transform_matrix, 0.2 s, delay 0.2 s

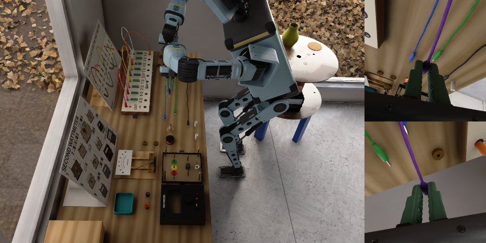R 494 -218 100, 5 -49 -87, 99 -7 10, 10. L 472 165 103, 3 50 -86, -98 -15 -12, 10. Base. Camera 458 1596 1420, -3 -67 -74, -100 0 4
right matrix: 0.112 0.993 0.049 0.494 0.871 -0.074 -0.487 -0.218 -0.479 0.097 -0.872 0.100; gripper: 0.010
left matrix: 0.191 -0.981 0.026 0.472 -0.851 -0.152 0.503 0.165 -0.489 -0.119 -0.864 0.103; gripper: 0.010
base: 0.000 0.000 0.000

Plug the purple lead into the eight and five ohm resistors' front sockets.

right matrix: 0.370 0.913 0.171 0.514 0.927 -0.350 -0.137 -0.190 -0.065 0.209 -0.976 0.117; gripper: 0.000
left matrix: 0.525 -0.830 0.190 0.481 -0.847 -0.487 0.214 0.132 -0.085 -0.273 -0.958 0.126; gripper: 0.000
